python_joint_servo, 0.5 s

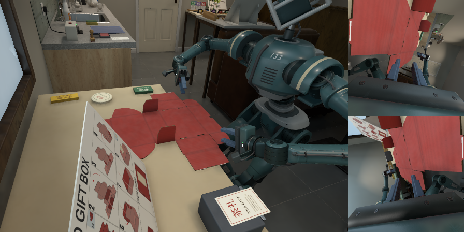R joints 27 80 -45 115 146 -45 1, 389 -199 858, 18 92 -35, -2 -35 -93, 28. L joints 41 81 -60 116 149 -42 0, 386 191 857, 18 -92 -36, 3 -36 93, 31. Torso joints 279. Base. Camera 819 694 1334, -34 -77 -54, -93 35 8
right.servo_j([0.467, 1.388, -0.781, 2.003, 2.555, -0.786, 0.018])
right.gripper.move(0.028)
left.servo_j([0.709, 1.411, -1.055, 2.026, 2.602, -0.735, -0.004])
left.gripper.move(0.031)
torso.move(0.279)
base.move(0.000, 0.000, 0.000)

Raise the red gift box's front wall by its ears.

right.servo_j([0.343, 1.428, -0.760, 2.008, 2.734, -0.763, -0.194])
left.servo_j([0.604, 1.447, -1.050, 2.032, 2.783, -0.719, -0.216])
